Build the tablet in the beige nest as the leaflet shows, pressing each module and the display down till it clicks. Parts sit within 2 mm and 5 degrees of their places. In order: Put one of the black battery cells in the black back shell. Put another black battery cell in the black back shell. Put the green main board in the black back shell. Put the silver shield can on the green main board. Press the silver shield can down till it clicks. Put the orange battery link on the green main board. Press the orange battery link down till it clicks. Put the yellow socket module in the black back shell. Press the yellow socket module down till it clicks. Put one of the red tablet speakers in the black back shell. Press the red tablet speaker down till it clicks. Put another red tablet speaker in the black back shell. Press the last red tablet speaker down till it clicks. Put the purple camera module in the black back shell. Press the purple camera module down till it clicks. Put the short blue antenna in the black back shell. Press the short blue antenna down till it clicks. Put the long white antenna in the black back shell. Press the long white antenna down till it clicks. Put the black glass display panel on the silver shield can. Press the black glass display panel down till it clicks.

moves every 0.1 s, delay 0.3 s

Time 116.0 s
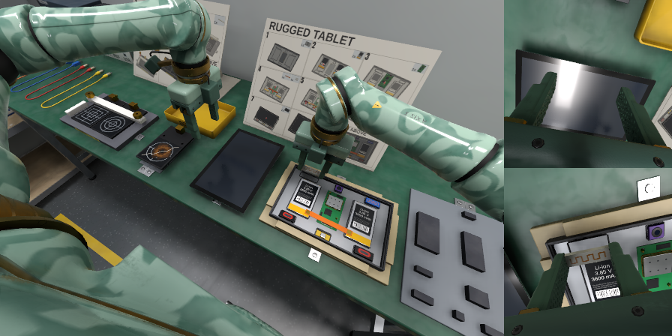C553 R540605322501600501588500452045e585549265 L474583341500600500548500588066e405530318

R500508499
R500505499
R500503500
hold
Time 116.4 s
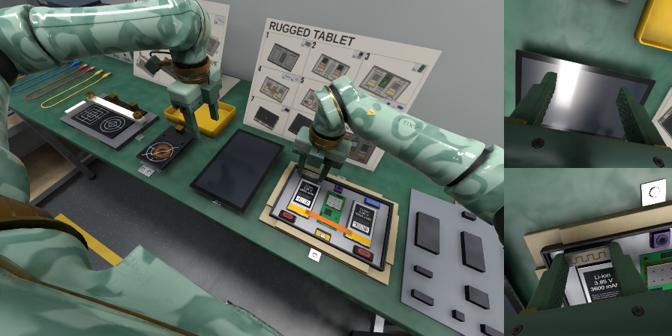C553 R540609322501600500588499453045e584550265 L474583341500600500548500588066e405530318

hold
hold
R500499500500500500510
R500498500500500500508
R500495500
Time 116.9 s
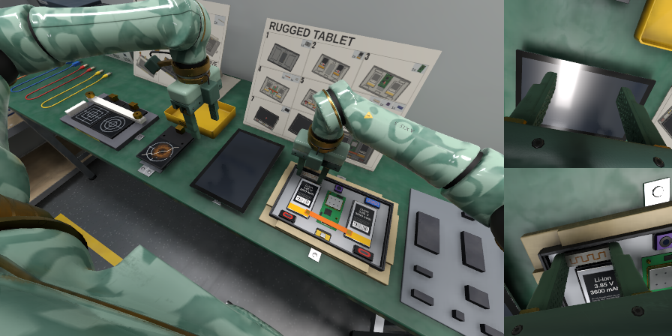C553 R540610322501600500588499453045e584551265 L474583341500600500548500588066e405530318

R502493498
R510495493
R518498490
R517500491
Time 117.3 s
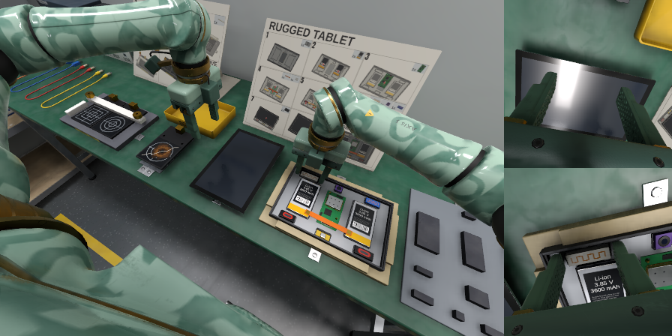C553 R540609322501600500588499453053e584551265 L474583341500600500548500588066e405530318

R510503494
R504507497
R501509499
R500509500
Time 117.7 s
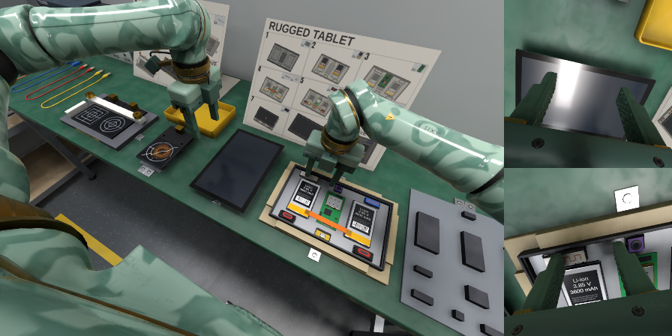C553 R546608318501600500588499453053e590550262 L474582341500600500548500588066e405530318

hold
hold
R500501499499500499514
R500495499
